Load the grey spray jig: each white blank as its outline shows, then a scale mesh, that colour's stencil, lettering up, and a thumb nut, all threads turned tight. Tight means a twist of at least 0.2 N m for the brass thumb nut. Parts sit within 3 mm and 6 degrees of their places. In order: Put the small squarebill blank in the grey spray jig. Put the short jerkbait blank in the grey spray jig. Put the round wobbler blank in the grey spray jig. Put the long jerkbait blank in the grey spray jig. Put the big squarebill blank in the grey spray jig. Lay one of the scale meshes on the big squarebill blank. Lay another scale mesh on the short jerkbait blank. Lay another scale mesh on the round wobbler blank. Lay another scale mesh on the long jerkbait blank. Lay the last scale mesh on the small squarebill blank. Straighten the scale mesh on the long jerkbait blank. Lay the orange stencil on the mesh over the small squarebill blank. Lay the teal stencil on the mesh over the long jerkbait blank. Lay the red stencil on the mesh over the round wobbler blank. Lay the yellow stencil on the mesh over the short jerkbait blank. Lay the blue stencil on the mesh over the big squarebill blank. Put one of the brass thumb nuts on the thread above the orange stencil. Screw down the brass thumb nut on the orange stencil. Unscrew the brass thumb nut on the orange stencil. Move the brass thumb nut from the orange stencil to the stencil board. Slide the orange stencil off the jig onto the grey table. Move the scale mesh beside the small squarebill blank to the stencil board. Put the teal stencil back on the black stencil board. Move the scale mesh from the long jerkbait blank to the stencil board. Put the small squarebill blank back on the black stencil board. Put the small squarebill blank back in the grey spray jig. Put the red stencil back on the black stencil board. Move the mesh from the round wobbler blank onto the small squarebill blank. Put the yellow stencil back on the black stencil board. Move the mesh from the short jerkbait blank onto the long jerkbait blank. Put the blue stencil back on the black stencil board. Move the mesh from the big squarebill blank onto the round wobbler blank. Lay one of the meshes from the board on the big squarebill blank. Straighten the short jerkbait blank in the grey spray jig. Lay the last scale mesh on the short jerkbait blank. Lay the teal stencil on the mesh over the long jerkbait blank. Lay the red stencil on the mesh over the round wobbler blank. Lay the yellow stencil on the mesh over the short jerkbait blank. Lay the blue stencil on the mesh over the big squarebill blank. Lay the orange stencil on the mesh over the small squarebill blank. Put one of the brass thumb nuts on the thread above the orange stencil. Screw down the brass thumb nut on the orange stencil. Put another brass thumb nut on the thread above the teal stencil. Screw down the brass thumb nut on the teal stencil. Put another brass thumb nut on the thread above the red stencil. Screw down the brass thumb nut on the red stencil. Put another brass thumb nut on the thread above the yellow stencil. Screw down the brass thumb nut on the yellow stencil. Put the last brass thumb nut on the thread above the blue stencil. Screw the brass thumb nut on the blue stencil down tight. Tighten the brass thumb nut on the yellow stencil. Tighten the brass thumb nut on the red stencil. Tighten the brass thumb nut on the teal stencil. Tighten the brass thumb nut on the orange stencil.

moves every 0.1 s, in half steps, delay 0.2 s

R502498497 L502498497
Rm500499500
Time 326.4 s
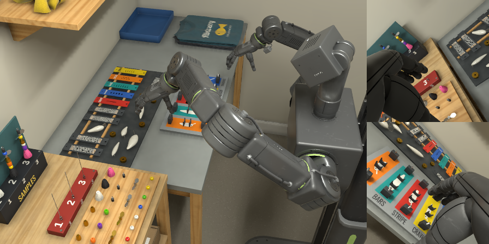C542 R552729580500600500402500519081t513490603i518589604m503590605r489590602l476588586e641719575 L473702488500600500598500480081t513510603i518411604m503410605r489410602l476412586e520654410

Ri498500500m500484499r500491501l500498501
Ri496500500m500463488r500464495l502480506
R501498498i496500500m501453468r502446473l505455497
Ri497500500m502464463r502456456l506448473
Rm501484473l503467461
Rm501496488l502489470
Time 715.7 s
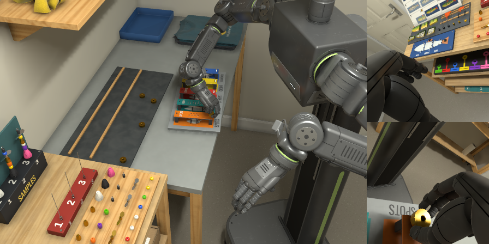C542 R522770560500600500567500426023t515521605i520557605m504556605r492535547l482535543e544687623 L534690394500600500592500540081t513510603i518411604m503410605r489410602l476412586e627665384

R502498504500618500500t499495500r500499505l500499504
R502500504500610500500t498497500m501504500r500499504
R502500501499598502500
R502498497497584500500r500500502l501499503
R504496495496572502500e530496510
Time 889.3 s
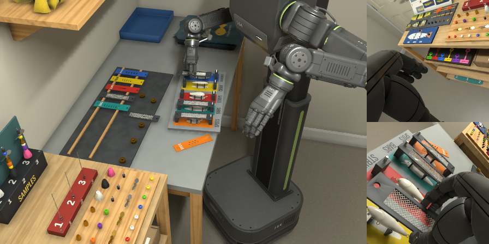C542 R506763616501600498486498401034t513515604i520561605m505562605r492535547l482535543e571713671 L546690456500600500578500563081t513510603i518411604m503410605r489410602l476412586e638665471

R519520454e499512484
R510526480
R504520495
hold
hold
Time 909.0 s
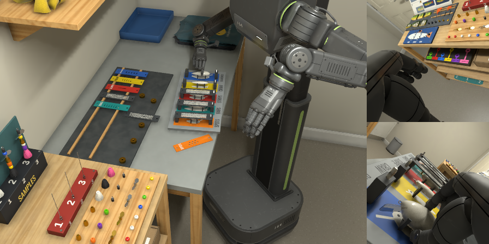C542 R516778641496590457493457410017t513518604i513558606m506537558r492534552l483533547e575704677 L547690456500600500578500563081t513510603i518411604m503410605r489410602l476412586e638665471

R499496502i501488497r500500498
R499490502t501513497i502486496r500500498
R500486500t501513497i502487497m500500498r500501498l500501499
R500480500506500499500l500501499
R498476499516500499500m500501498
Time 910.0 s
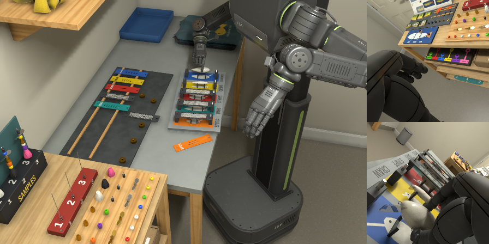C542 R516771641497596473494473404017t512518604i512557606m506538553r492535548l482535543e578696681 L547690456500600500578500563081t513510603i518411604m503410605r489410602l476412586e638665471

R500492497533498499500e519508481
R500496497534498498500e517516477
R500498497532498496500e511516478
R497500498527500497500
R498500499
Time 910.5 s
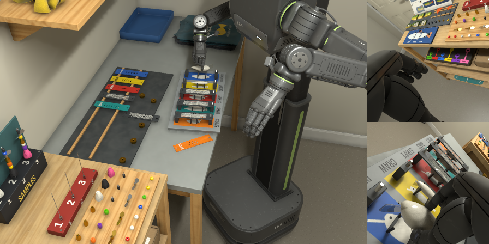C542 R516770641499600498495498400017t512518604i512557606m506538553r491536547l482535543e581698677 L547690456500600500578500563081t513510603i518411604m503410605r489410602l476412586e638665471

hold
hold
hold
R498504499503500500500
R498510499506500499500
R498520499506500499500
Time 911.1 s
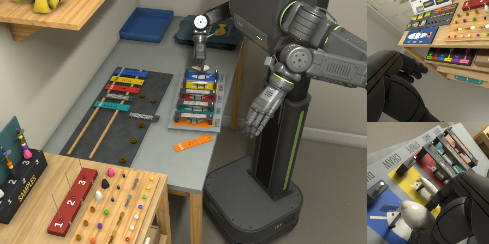C542 R516770641499600505495504400017t512518604i512557606m506538553r491536547l482535543e582699677 L547690456500600500578500563081t513510603i518411604m503410605r489410602l476412586e638665471

R500526500
R500532500
R500532500
R499528502
R500520500
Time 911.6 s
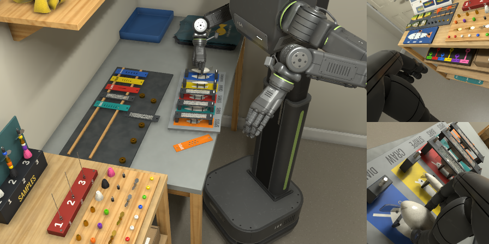C542 R516775641500600507495507400017t512518604i512557606m506538553r491536547l482535543e580701676 L547690456500600500578500563081t513510603i518411604m503410605r489410602l476412586e638665471

hold
Rt500509498i502490497
R499502502501500498500t500503499i501496499
Rt500499500i500501500
Rt500499500
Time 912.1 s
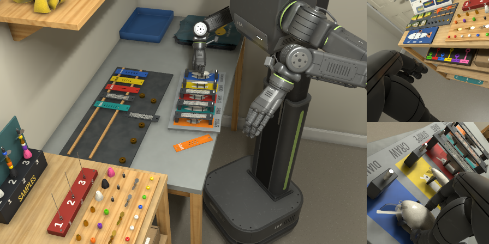C542 R516778641500600507495507400017t512518604i513558605m506538553r491536547l482535543e580702675 L547690456500600500578500563081t513510603i518411604m503410605r489410602l476412586e638665471

Rt500498500i500502500
Rt500497500i500502500
Rt500494500i500507500m500500501r500499501l500500501
Ri500508500m500499505l501498502
Rt500497500i500506500m500498506r500499505l500498505
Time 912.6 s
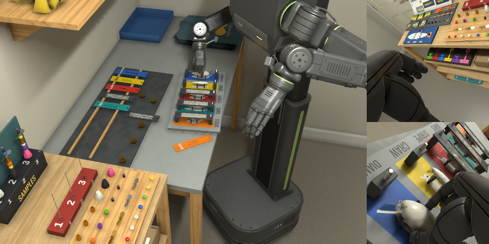C542 R516778641500600508495508400022t512515604i512561606m506538553r491536547l482535543e579702675 L547690456500600500578500563081t513510603i518411604m503410605r489410602l476412586e638665471

Ri500502500m500499506r500499504l500499503
R500492500t500498500i500502500m500500505l500500502
R499478502r500499503l501500501
R492458494
R479440482498502499500l500500501
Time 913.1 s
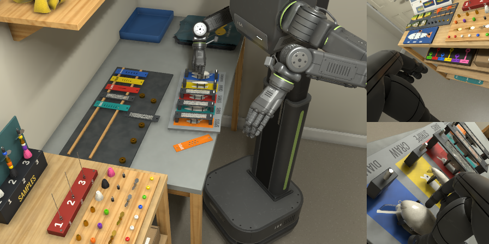C542 R516777641500600508495508400029t512511604i512568606m506536561r491534552l482533547e580702676 L547690456500600500578500563081t513510603i518411604m503410605r489410602l476412586e638665471

R455434457498504499500r500500502l500500501
R425442430497506500500l500500501
R400458407497508500500l500500501e391550519
R387476394496510499500m500500501l500500501e359552520
R383488389494510501500e341548514
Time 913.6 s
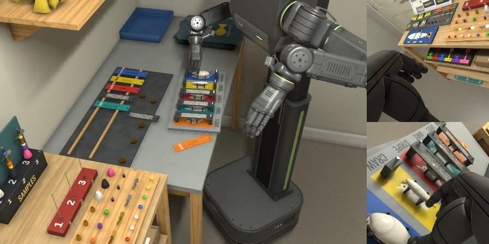C542 R508765633501600507493507401031t512510604i512569606m506537562r491533555l482533549e570706678 L547690456500600500578500563081t513510603i518411604m503410605r489410602l476412586e638665471

R381494388494512501500l501500501e344552490
R383498389494512501500e358558457
R382498386494512501500e363554439
R382498386493512502500e366544429
R382500386495512504500
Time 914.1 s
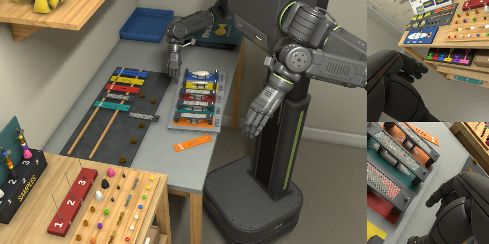C542 R483763608502600504485504401031t512510604i512569606m506537563r491533555l482533550e538717674 L546690456500600500578500563081t513510603i518411604m503410605r489410602l476412586e638665471

R384508388495510504500
R384518388496510502500
R396536399496508502500
R417554417496506502500
R445562443
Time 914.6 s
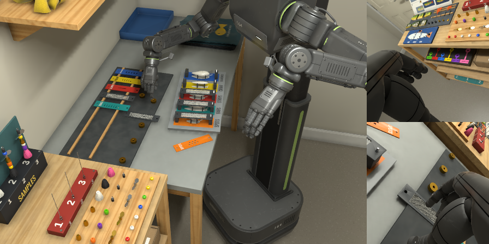C542 R458765584502600501477502403031t512510604i512569606m506537563r491533555l482533550e514725653 L546690456500600500578500563081t513510603i518411604m503410605r489410602l476412586e638665471

R472560470498502503500
R491544488
R500526497
hold
hold
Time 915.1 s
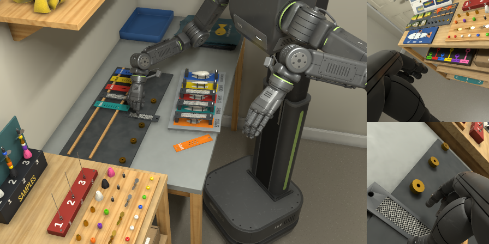C542 R449777574501600500475500403031t512510604i512569606m506537563r491533555l482533550e510726643 L546690456500600500578500563081t513510603i518411604m503410605r489410602l476412586e638665471

hold
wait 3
R503498502
hold
hold
hold
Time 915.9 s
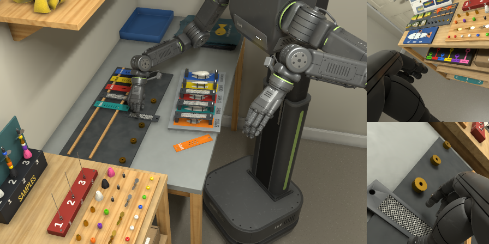C542 R449777574500600500474500403031t512510604i512569606m506537563r491533555l482533550e510726643 L546690456500600500578500563081t513510603i518411604m503410605r489410602l476412586e638665471

Rt500499500i500501500
Rt500495501i500506500
Rt500488501i500513500
Rt500483499i500517498
Rt501485498i501514498
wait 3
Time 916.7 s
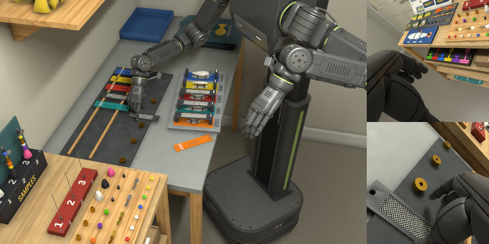C542 R449777574500600500474500403058t513492604i513588604m506537563r491533555l482533550e510726643 L546690456500600500578500563081t513510603i518411604m503410605r489410602l476412586e638665471

hold
Rt500508501i500495502
R502498504500500497500t499512497i499490499
Rt499513493i499489496
Rt500512487i500489490
Rt500508492i500491491
Rt500503499i500496499m500500499r500500499
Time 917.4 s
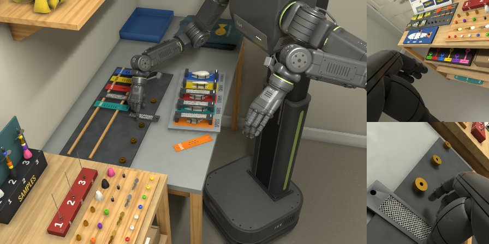C542 R449777574502600500475500403042t512503600i512577602m506537563r491533555l482533550e510726643 L546690456500600500578500563081t513510603i518411604m503410605r489410602l476412586e638665471

Rt500500499i500500498m499500500r500501500
Rt500500499i500501499
Rt500502499i500497498m500500499
Rt500500499i500500498m501500500
Rt500500499i500501500
R502502501t500502500i500498500m500500499r500500499l500500499
R500508500499502502500t500501498i500498497m499500500r500499500l500499500
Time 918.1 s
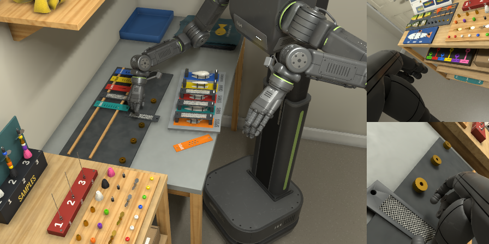C542 R449777574502600500474500403033t513509593i513571594m506537562r492534555l482533550e510726643 L546690456500600500578500563081t513510603i518411604m503410605r489410602l476412586e638665471

R500518500500502503500t500502499i500498499l500499500
R500524503t500499498i500501498m500500501l500500501
R500528503t500501500i501500500
R500526503t500503499i501496499m500500499r500501499l500501499
R502522501t499500500i500500499m500499500r500501500l501500500
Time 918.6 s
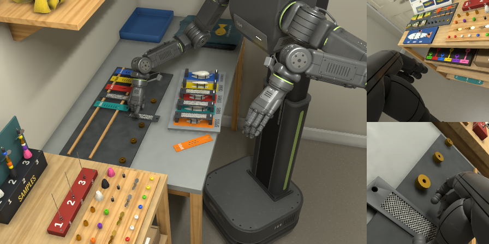C542 R449781574501600500474500404031t513510591i513570593m505537562r492533555l482533550e510727642 L546690456500600500578500563081t513510603i518411604m503410605r489410602l476412586e638665471

R502516501t500502500i500498500m500500499r500500499l500500499
R502510501t500498500i499502499m500500501r500500501l500500501
hold
hold
hold
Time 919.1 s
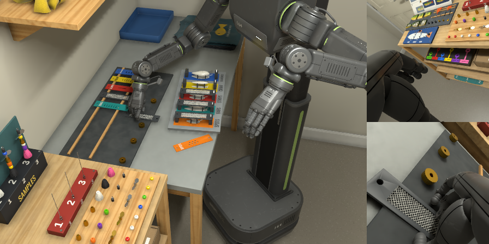C542 R449785574501600500474500404029t513511591i513569592m505536562r492534555l482533550e511727641 L546690456500600500578500563081t513510603i518411604m503410605r489410602l476412586e638665471

hold
hold
R500500503
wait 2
R502500501t501503499i501495500
hold
Rt501504499i501495500
Rt500505500i500495500
Ri500495500
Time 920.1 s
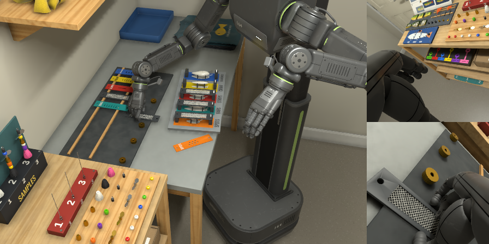C542 R449785574501600500474500404025t514513590i514565591m505536563r492534556l482533550e511727641 L546690456500600500578500563081t513510603i518411604m503410605r489410602l476412586e638665471

Ri500495500
Rt500498500i500499500
Rt500500499i501497499m500500499r500500499l500500499
R500502503t500503499i501495498m500500497r500500497l501500498
Ri501496499
Rt500505499i500494498m500500497l501500498
